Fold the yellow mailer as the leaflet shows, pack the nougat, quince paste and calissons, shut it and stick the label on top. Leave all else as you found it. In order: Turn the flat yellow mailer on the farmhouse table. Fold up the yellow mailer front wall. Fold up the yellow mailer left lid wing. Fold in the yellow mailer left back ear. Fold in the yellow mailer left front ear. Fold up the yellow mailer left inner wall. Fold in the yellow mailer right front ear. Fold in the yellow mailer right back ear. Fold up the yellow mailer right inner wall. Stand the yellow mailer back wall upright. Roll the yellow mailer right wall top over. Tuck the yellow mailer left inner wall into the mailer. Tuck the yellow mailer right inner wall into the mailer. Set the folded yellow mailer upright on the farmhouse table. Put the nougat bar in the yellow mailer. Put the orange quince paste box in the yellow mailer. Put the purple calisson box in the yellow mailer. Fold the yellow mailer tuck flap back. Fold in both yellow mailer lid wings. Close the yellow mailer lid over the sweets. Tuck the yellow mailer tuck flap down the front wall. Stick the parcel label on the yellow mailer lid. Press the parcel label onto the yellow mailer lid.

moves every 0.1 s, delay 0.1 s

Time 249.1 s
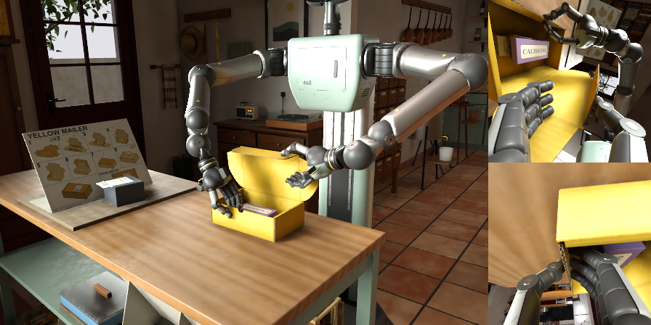C514 R486606537542585467563499578000t500490644i523505645m500505646r477505646e460510628 L532575537434531568463407506059t500544645i523467646m500467646r477468646e644507516

Lt500480496i500505499m500505499
L501503501500499499500t500485497i500504499m500504499
Lt500505501i500493501m500493501r500493501
Lt500509502
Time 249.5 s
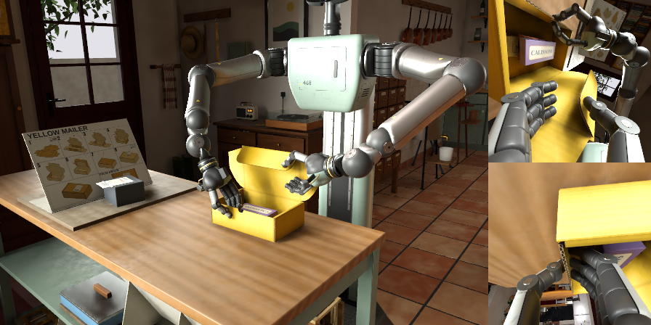C514 R486606537542585468563499578000t500490644i523505645m500505646r477505646e460509628 L532579537434531568462408505039t500529643i523473645m500473646r477473645e642509516

Lt500510502
Lt500507501
hold
R501505502t500513494i500493497m500493497r500491496 L500498500499500500500t500504500i500496500m500497500r500497500
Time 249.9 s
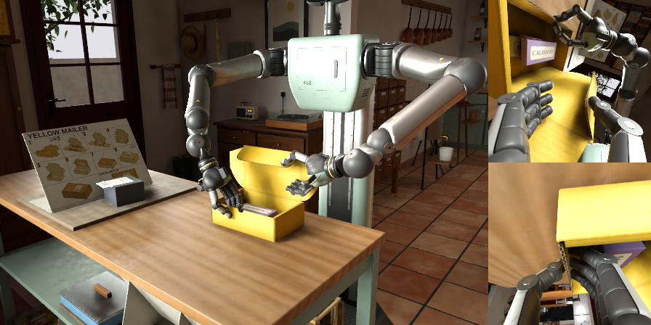C514 R486606537542585468563499578000t500490644i523505645m500505646r477505646e460509628 L533579536434531568462408505057t500540645i523466647m500466647r477466647e643509516

R501501502t500503499i500498499m500498499r500498499 L501490497497499500500t500506500i500493500m500493500r500493500
R501498502t500499500i500501500m500501500r500501500 L503482494495498500500t500506500i500493500m500493500r500493500
L506479492493498500500
R498494503i500501500m500501500r500501500 L509481491493498500500t500501500
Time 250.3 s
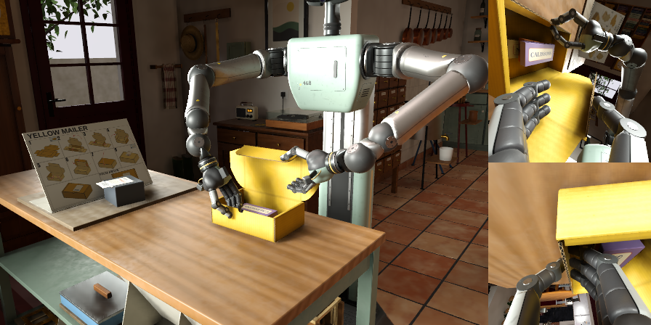C514 R486606537542585468563498578000t500489644i523506646m500506646r477506646e459509629 L533575534432534566462408508069t500547645i523461647m500461647r477461647e646506516

R491479509t500500499i500501500m500501500r500501500 L511482489493497500500t500499500
R484466514498499500500t500497500i500504500m500504500r500504500 L514484487493497500500t500498500
R481463520494495502500t500491500i500509500m500509500r500510500e484476527 L518486484493497500500t500496500
R480464526490491504500t500488500i500513500m500513500r500513500e481477535 L521488482493497500500
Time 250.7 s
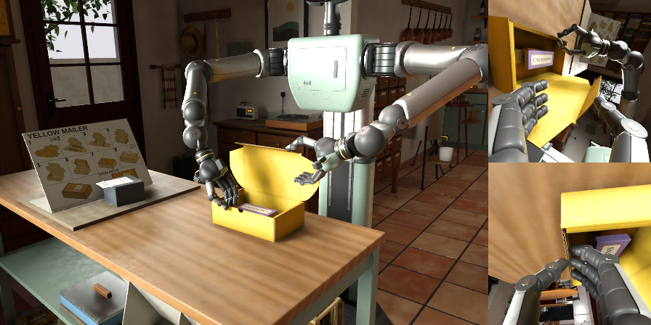C514 R482598540542585467562499578003t500488644i523508646m500508646r477508646e456504634 L538568529430540559461409516072t500548645i523459647m500458647r477458646e653499518

R480466531484486506500t500486501i500514501m500514501r500514500e480480546 L523489483493497499500t500497500
R480467534479481507500t500487501i500514501m500514501r500513500 L523488486495495498500
R480468535478480507500t500487500i500513500m500513500r500513500 L519487493497493496500
R480468535478480507500t500487500i500513500m500513500r500512500 L517486500500492493500
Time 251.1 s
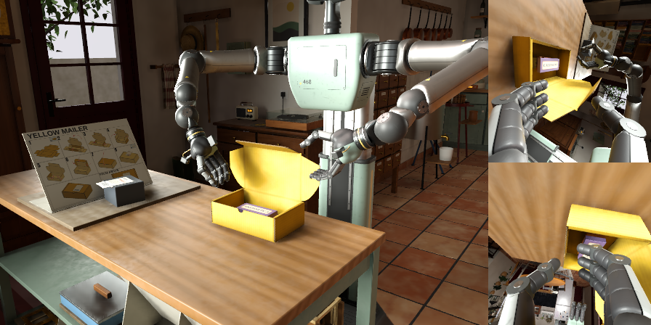C514 R474583552542580457544524586030t500475645i523522646m500522647r477523646e448494655 L547563520427546550459411522069t500545645i523459647m500458647r477458646e663495522

R480467534478480507500t500487500i500512500m500512500r500512500 L515484506502490492500
R483468535478481508500t500487500i500512500m500512500r500512500 L513484510504489491500
R491468537481484508500t500491500 L511483514505488489500
R502467539484487507500t500496500 L508483517506488489500
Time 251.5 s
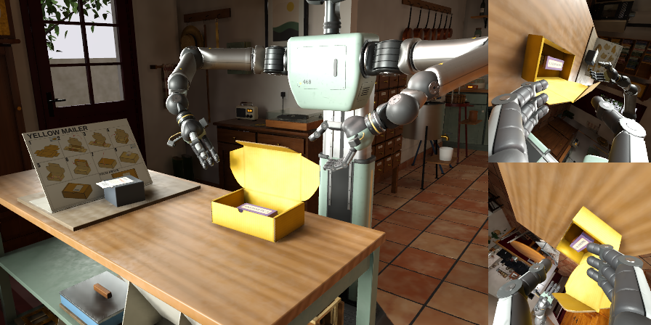C514 R466568567546569445513556582058t500461645i523537647m500537647r477537647e446491680 L554557521426554540446417513069t500545645i523459647m500458647r477458646e674493528

R515467542488490507500 L503486518506487489500
R525469541492494506500 L498490520505487489500
R532473534497499505500 L493492522505488489500
R538478521503504503500 L489493524506488489500
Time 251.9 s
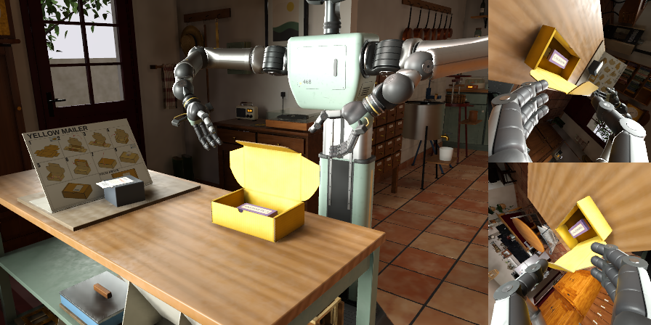C514 R472554585547564439495571570067t500457645i523541646m500541647r477541647e451491704 L556551529429564531432427495069t500545645i523458647m500458647r477458646e679492532

R544487502511512500500 L485496525506488489500
R542494490515516498500e491481472 L485498521505489491500
R525498491510510498500 L492499511503494495500e487489493
L499499503e496493498
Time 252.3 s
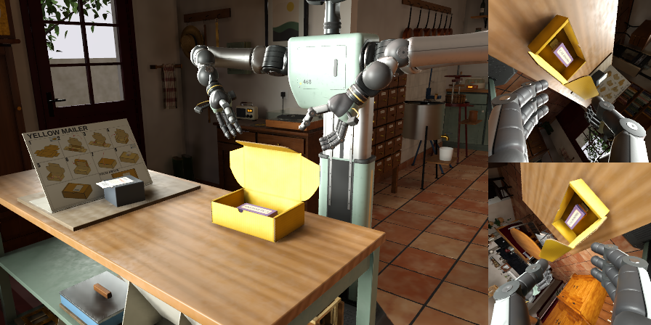C514 R489548587537572441505561579067t500457645i523541646m500542647r477542647e451488704 L550549539435573523424440476069t500545645i523458647m500458647r477458646e672489527

L501498503500500500500
R501499503
hold
hold
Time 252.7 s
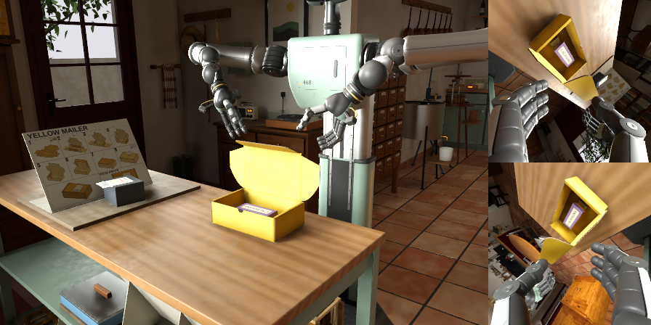C514 R491548587536573442508559580067t500457645i523541646m500542647r477542647e451486702 L550549540436573523423441475069t500545645i523458647m500458647r477458646e671487527

hold
R501500499 L501500499
L501500499
hold
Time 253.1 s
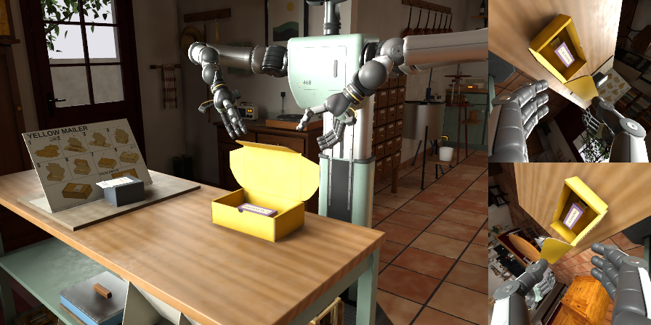C514 R491548586536573443508559580067t500457645i523541646m500542647r477542647e451486702 L550550539436573523423441475069t500545645i523458647m500458647r477458646e671487527

R501499501
hold
R501500500
R504508498 L496507502
R507519494 L491519505
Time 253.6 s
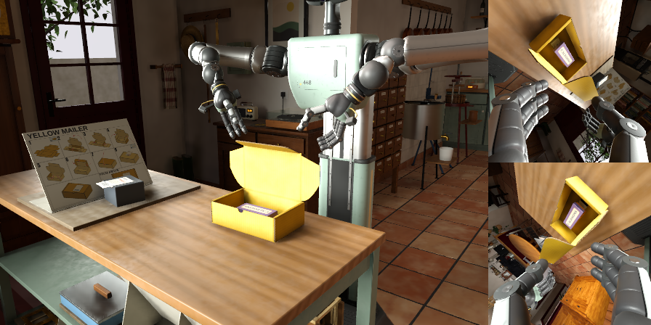C514 R491548586536573442508559580067t500457645i523541646m500542647r477542647e451486701 L550550539436573523423441475069t500545645i523458647m500458647r477458646e671487527

R509526490 L488526506
R509526490 L488526505
R505523490502501500500 L489523503500499497500
R500518491506502501500 L491518498500499494500e473494488
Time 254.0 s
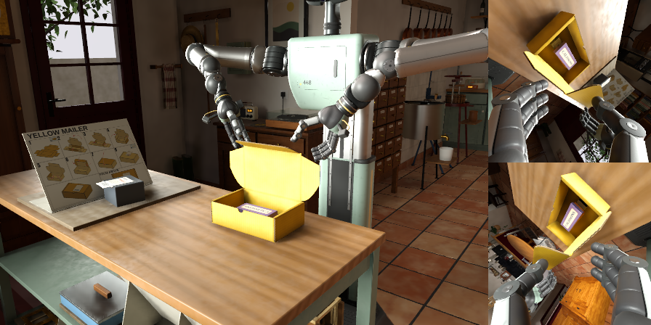C514 R494558582536573443508559580067t500457645i523541646m500542647r477542647e449488694 L545560541436573523423441475069t500545645i523458647m500458647r477458646e665489523

R499515492511500503500 L492515496500500489500
R499515493516498506500e499481450 L492515498499502484500
R500514493514492507500e502480450 L492513499497507485500
R500513493508486507500 L493511497495514491500t500499500
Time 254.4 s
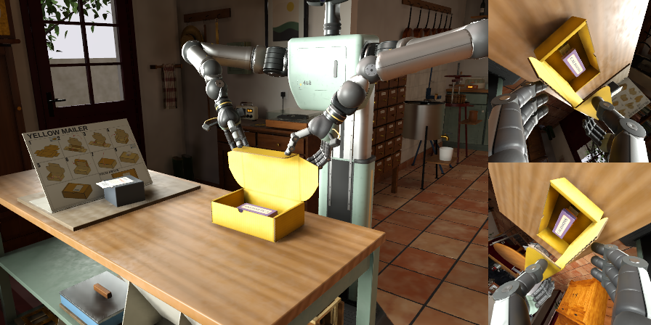C514 R494566578533583455506546589068t500456645i523541646m500542647r477542647e447484679 L541568540449583523414454476069t500545645i523458647m500458647r477458646e649484518

R500509493502481506500 L494507497494519497500
R501506494497479505500t500502500 L494504497494521502500
R502505494494478505500 L492503498494520505500t500499499
R504504492492479505500t500503500 L491503498493520507500t500498499e488498498
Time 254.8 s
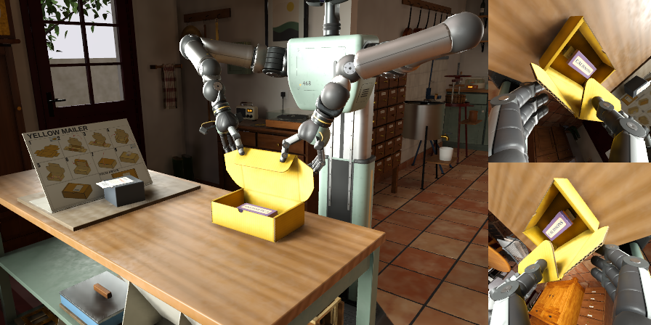C514 R493570574535588467479542588069t500455645i523543646m500542647r477542647e448480667 L538571539461588528409459503068t500544645i523457646m500458647r477458646e637481516

R504505490489482505500 L489503498491517511500e496501499
R504506488485486506500 L487504498490513515500i500503500e503507500
R506505487485485505500i500497501 L486503499492513513500i500504500
R508503485489483503500i500496501 L484500500495515510500i500505500
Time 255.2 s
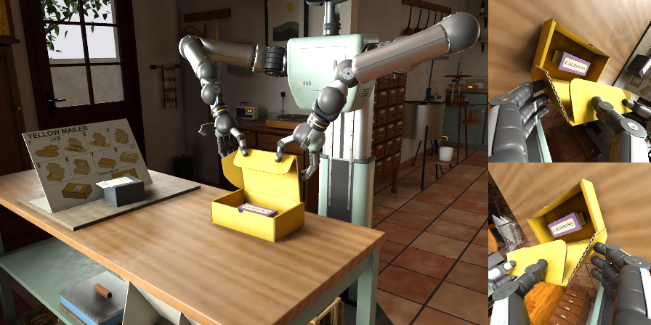C514 R493571570536585462455552573068t500456645i523544646m500542647r477542647e448481665 L533573538455585527420448530067t500543644i523455646m500458647r477458646e636481515

R504496488490489498500i500495501 L487494498499510510500t500501500i500505500
R500487495489498493500i500495500 L494485496504501513500i500505500
R499484500489497491500i500496500m500497500 L501482498507502513500t500501501m500504500r500507501
R502486505491489491500t500503500i500499500m500498500r500497500e498504512 L504485502507510512500m500505500r500509501
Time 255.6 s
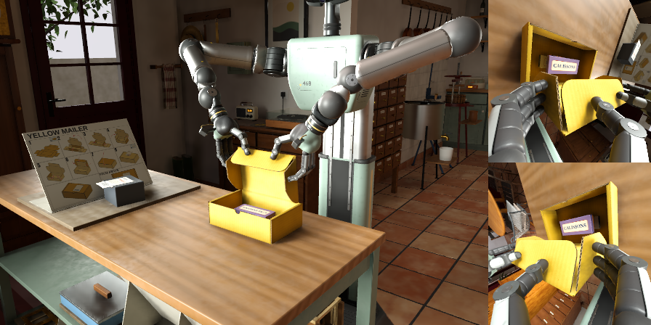C514 R493569565543578454448563557071t500456645i523543647m500545647r477547646e447485668 L528571536447578532433438540071t500543644i523458646m500455647r477451646e638484515

R502490505493482492500t500507500m500497500r500494500 L505489503506517509500m500506499r500510500
R501493504494479493500t500508500m500496500 L504492503505520507500m500502500r500504500
R501496504496478495500t500506500i500496499 L504495503504522504500i500499500m500502500r500504500
R500496505498477499500i500495499m500495500 L505497503501522501500i500500501r500503500
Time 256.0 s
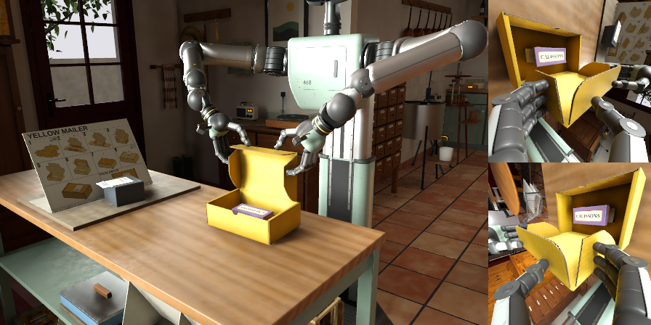C514 R493565567561567459444574538068t500459645i523544647m500545647r477546646e446486670 L531566537446568550451426547069t500544645i523459646m500458646r477457647e640486515

R501497507499477501500t500504499i500494499m500496500r500497500 L506498503499523500500i500501500r500502500
R501498508500477502500t500504499i500494500m500496500r500497500 L507499503498523499500
R501498508500477503500t500503500 L507499504497523498500r500499500
R502499507500477504500i500495500 L507499504496522498500
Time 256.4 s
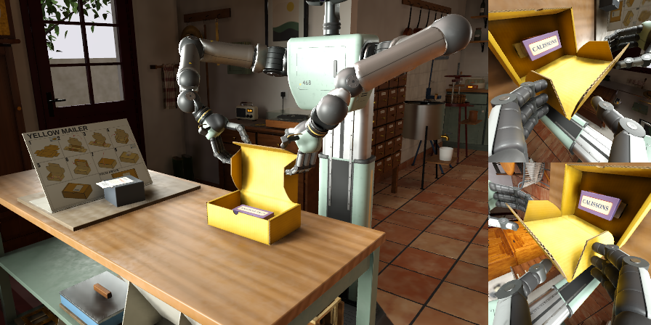C514 R493565570571568480435574517059t500463644i523542646m500540647r477541646e449481658 L533566538466568565470426561068t500544645i523458647m500458646r477459647e628481515

R503501507501480508500t500500501 L506502505493519497500
R505503507500484513500t500499500i500497500 L505504507488516496500
R507506506500492514500i500498500 L503506509486508495500
R508508504500500514500m500501500 L500507509487499496500
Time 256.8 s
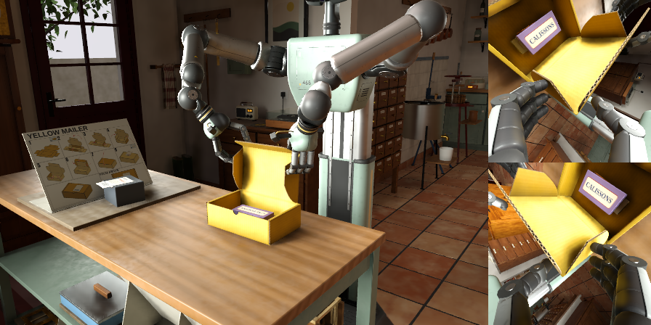C514 R494565572565576501424565498058t500463645i523540646m500539647r477540646e455472644 L536567539487576564487435575068t500544645i523458646m500458646r477458647e613472518

R507510499500509512500t500502500r500501500e499503501 L497508507490490496500
R506508494500517509500e493510509 L494507504492483497500e511510496
R502508491500521505500 L491508500495479499500i500502501
R498507486499522501500 L488508494499478500500i500503501
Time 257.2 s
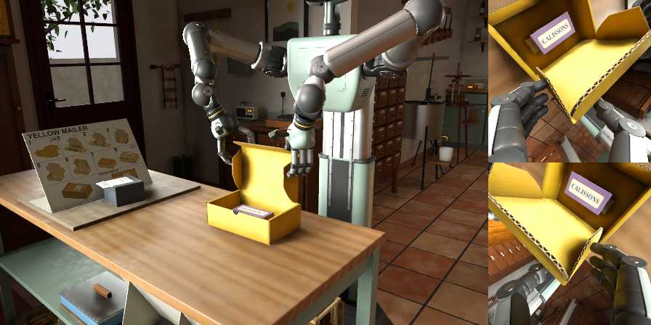C514 R496570572550586495414551509059t500462645i523540646m500539647r477540646e455471645 L534571541485586548474449582068t500544645i523457646m500458646r477458647e615471518

R495509484499522499500 L486508491502478501500
R493510483499521497500 L485509488503478502500
R492512483499520496500 L485512487503479503500t500500499i500504500
R492514483498518497500 L485514487502482503500
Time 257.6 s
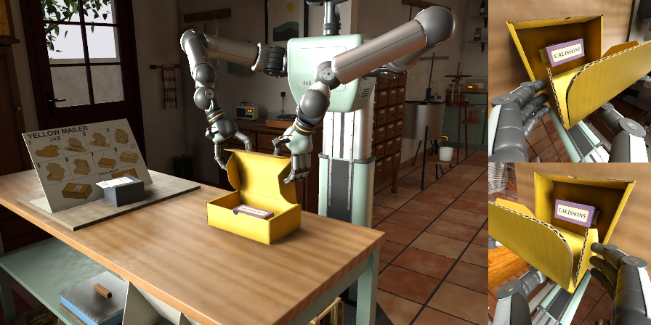C514 R493573565546586478422551536060t500462645i523541646m500540647r477541646e451478650 L528575537469586541448449569068t500544645i523456647m500458646r477458647e620478515

R492516484498516498500 L487516487501484502500i500505499
R492517486499515499500 L488517488501484501500
R493518488499515500500 L490518490500485500500r500502500
R494519489500515501500t500495500i500501500m500498500 L492518491500485500500
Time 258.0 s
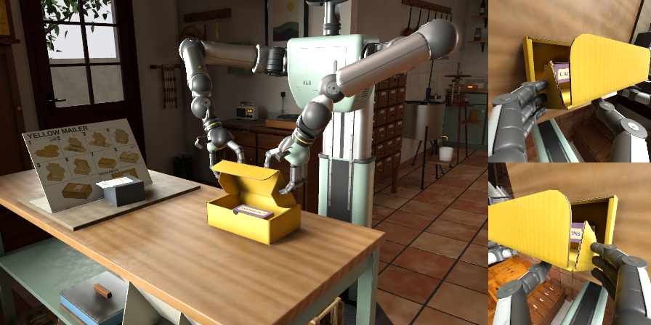C514 R488580558542584466435554554062t500463645i523540646m500543646r477543646e450485651 L522581530458584533433446552070t500544644i523459647m500457646r477455646e621485514

R497514493500511501500t500494500i500502500m500499500 L494513495500489500500t500500501r500505501
L497506500
R504501499m500498500r500497501 Li500501500m500503500r500507500
Li500498500m500504500r500509500
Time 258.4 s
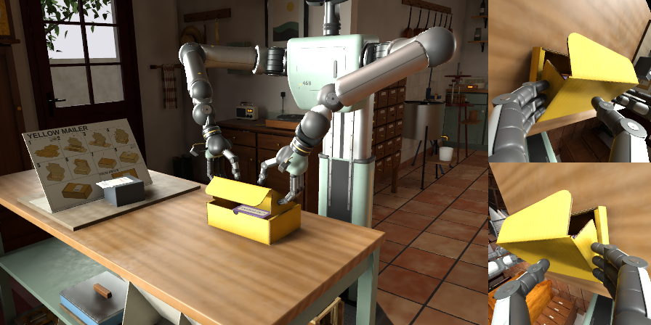C514 R485585555534586461443552564068t500458645i523541646m500544647r477545646e450488650 L520587526455585526425448541070t500544645i523460646m500456646r477453646e620489514

Rt500498500i500501500 Lt500501500i500496500m500502500r500508500
R500491503498500499500t500495500i500504500m500501500r500499501 L499498503499501495500t500505500i500493501m500498501r500504501
R496477508498501498500t500492500i500508500m500505500r500503502 L499497501498501485500t500508500i500491500m500494500r500500501
R498473518497509495500t500489500i500510500m500510500r500508501 L500495500497500480500m500493500r500498501
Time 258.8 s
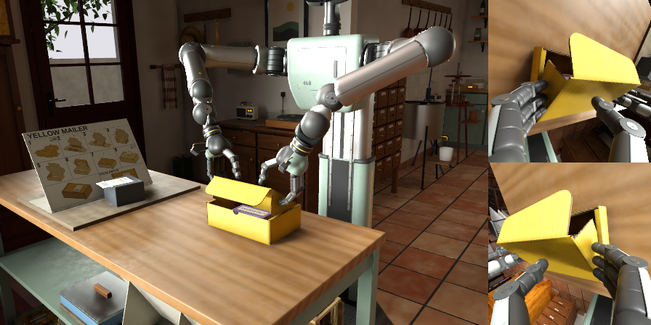C514 R485584555535585461443552564070t500456645i523543646m500544647r477545646e449488651 L520587526457587525424450542070t500545645i523457647m500457647r477455646e618488514

R505479530495519491500t500488500i500512500m500512500r500512500 L500495499497500478500r500496501
R512484537494525488500t500489500i500510500m500510500r500510499e491511561 L501495498496501477500t500503500r500496500
R516486537493528487500t500493500e496514561 L502496498496501477500
R523495527493528487500m500503500e499519546 L502497499497500483500r500498499
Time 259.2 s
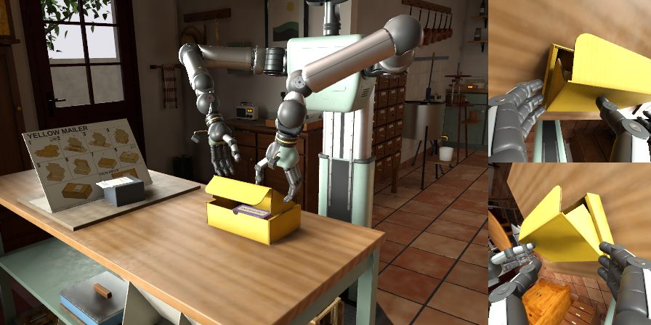C514 R487575565533578447467562571093t500444645i523555647m500555647r477555647e446489672 L520586525486597521413478544084t500552645i523451646m500451647r477452648e599480519

R530507514494527488500e500523520 Lt500500499
R538518499494525488500r500501500e500528492 L503500498
R545527489494525488500
R546532485494524489500 Lt500499500
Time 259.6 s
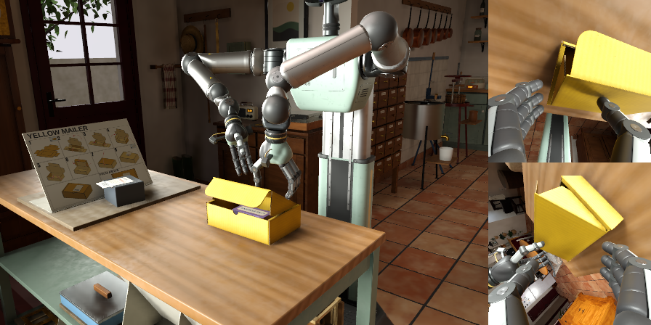C514 R499577572520566428509572569099t500441645i523558647m500558647r477557647e446499682 L521585525500598518411492545085t500553645i523450646m500450647r477451647e588478524

R544533484495523490500
R533530483496518493500 Lt500497501
R520525479497510496500e515535464
R509520477 Lt500497501
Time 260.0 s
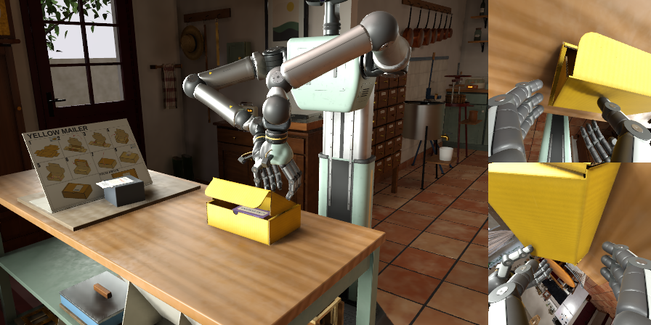C514 R516590564504559420541572555099t500441645i523558647m500558647r477558647e450521664 L521585524500598518411492545085t500553644i523450646m500450647r477450647e588478524

R504518477
R500516482498500502500 L496493497
R497513489496500504500 L489483493t500497500
R498508496495500504500 L483481488
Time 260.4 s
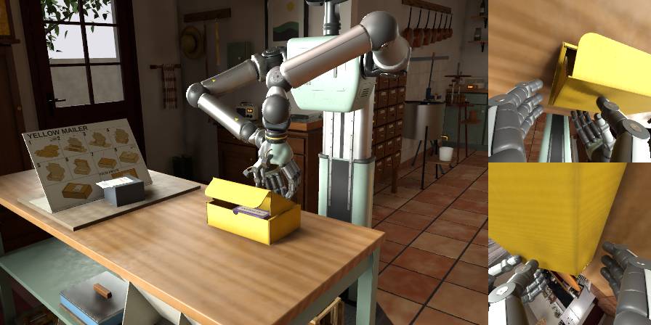C514 R517599554502557418543573552099t500441645i523558647m500558647r477558647e454528654 L520584524500598518411492545084t500552645i523450646m500450647r477450647e587478524

R500503501496500503500 L482486483
L483497481
L485509481t500501500
L489518485e477525509
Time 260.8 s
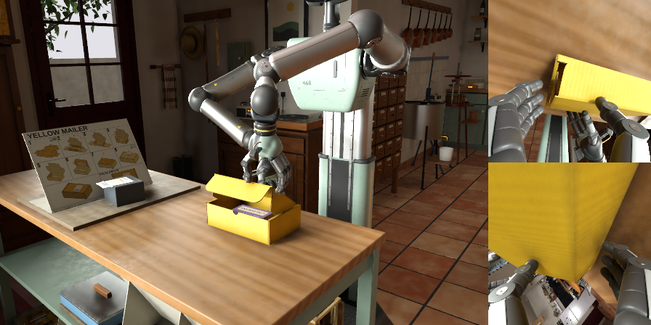C514 R516601553499553415540578548100t500440645i523558647m500558647r477558647e455531653 L512579517500598518411492545082t500550645i523450646m500450647r477450647e579477529

L493522490t500502500
L500522499
R501500500 L508518509
L513512515
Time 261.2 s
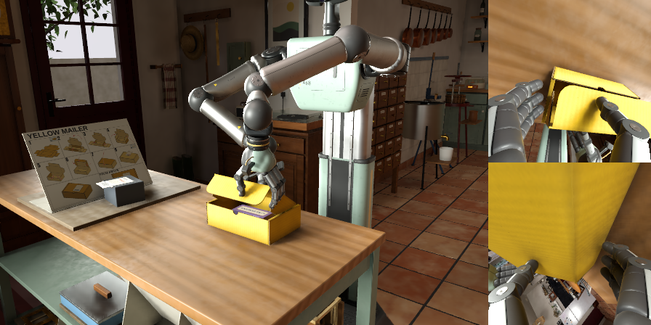C514 R516601553499553415540578548100t500440645i523558647m500558647r477558647e455532653 L509587512501598518411492545084t500551645i523450646m500450647r477450647e573486531

L514506517
R500500499502499498500 L509505512
R498502497506499495500 L504507505
R496503495509500493500 L499510499
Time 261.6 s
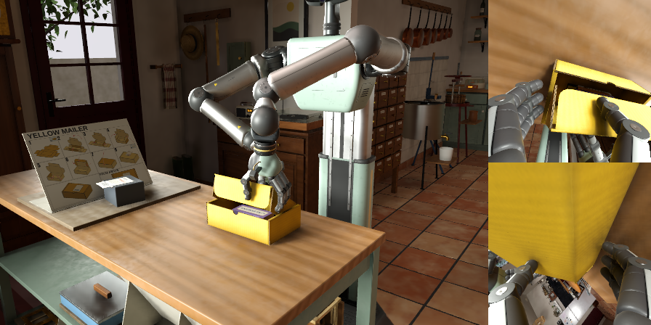C514 R516601553500553415540578549100t500440645i523558647m500558647r477558647e455531653 L513591517500598518411492545084t500552645i523450646m500450647r477450647e578486527

R495505493511501492500 L497511496t500499500
R494507493512500491500 L497511495
R493508493513500491500t500503501 L496511495
R494508496511500493500 L497507498
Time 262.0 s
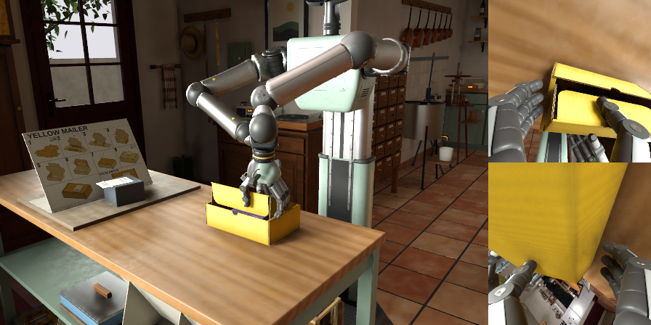C514 R516602551508563423548566558103t500437644i523558647m500558647r477558647e453526652 L512597516501598518411493544084t500552645i523450646m500450647r477450647e575490529

R495507498t500506502 L499502501t500499500
Rt500507502
hold
Rt500508502
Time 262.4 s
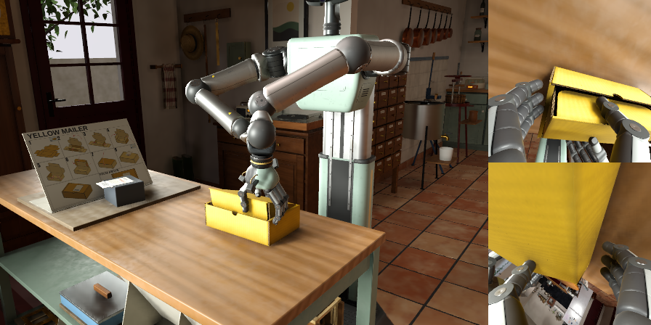C514 R515602550511567427551559562103t500437644i523558647m500558647r477558647e453523651 L511599515501598518410493544084t500552645i523450646m500450647r477450647e573493530

Rt500509502 L501496494
L501494483e494508504
R495508496507500495500t500509502 L505485477e497503502
R494507492511499490500 L511473478
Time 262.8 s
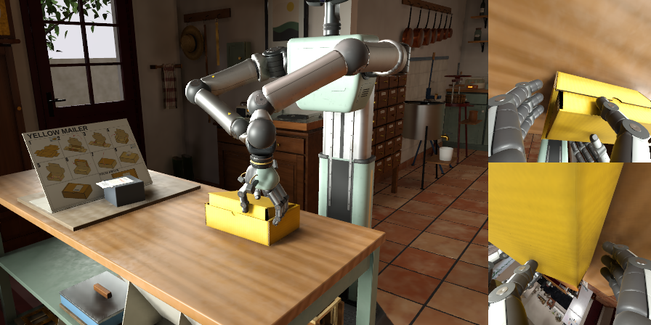C514 R514604550512568428552558563100t500440645i523558647m500558647r477558647e453524651 L511598510501598518411493544084t500552645i523450646m500450647r477450647e572494531

R494507493512499489500 L520465481
R495509495511499491500 L527465486
R497508498508500494500t500501500 L531467488
Rt500502501e502497492 L531469489
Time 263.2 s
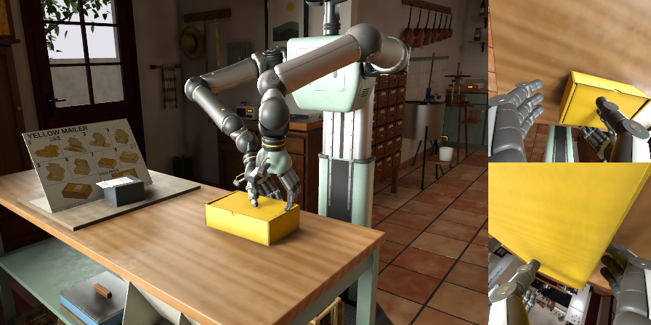C514 R512605547523574437557542570097t500443646i523558647m500558647r477558647e453521648 L519583502500598518411492545084t500551645i523450646m500450647r477450647e579485527

Rt500502501 L522479492
L509492497
hold
R497509500t500502501
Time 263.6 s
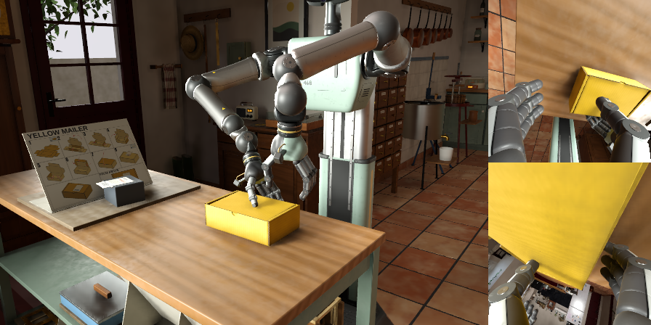C514 R512605547523574437558542570099t500441645i523558647m500558647r477558647e453520647 L527576499500598518411492545084t500551645i523450646m500450647r477450647e588478524

hold
hold
R496496504 L500487499t500498500i500503500m500502500r500502500
R494482507 L500473498500500501500t500494500i500507500m500506500r500506500
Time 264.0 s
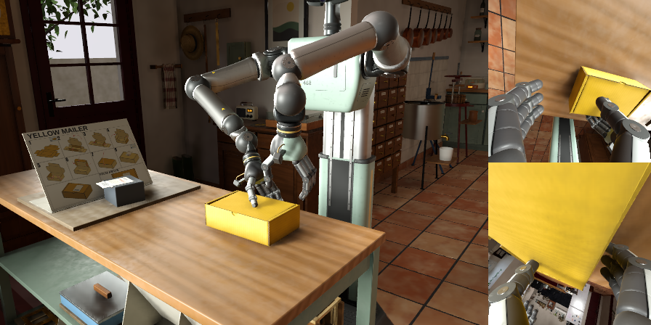C514 R512605547523575437558542570099t500441645i523558647m500558647r477558647e453520647 L527576499501598518411492545083t500551645i523450646m500450647r477450647e588478524

R496465507t500502500 L501462499500500504500t500491500i500510500m500509500r500509500
R499453508t500499499 L503455501500500507500t500489500i500511500m500511500r500511500
R497448508501498501500t500498499 L505447502500500513500i500511500m500512500r500512500
R493447509502496504500e493462506 L506443501500500519500t500494500i500512500m500512500r500512500
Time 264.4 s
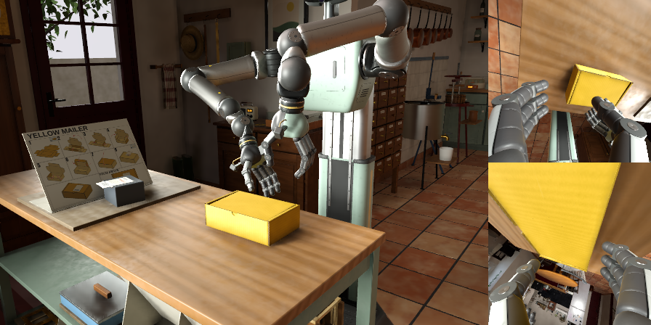C514 R510589550524576439558539572098t500442645i523558647m500558647r477558647e450512651 L526558498492598518412485545066t500543645i523461646m500460647r477460647e594469524

R483453516503492509500e494460511 L505441499500500521500t500493500i500512500m500512500r500512500
R473461525504488514500t500499500 L504444499500501520500t500491500i500511500m500512500r500512500
R465466533505485516500 L501466501500500512500t500489500i500505500m500505500r500505500
R460468537505484518500 L500488502t500488500i500504500m500505500r500505500
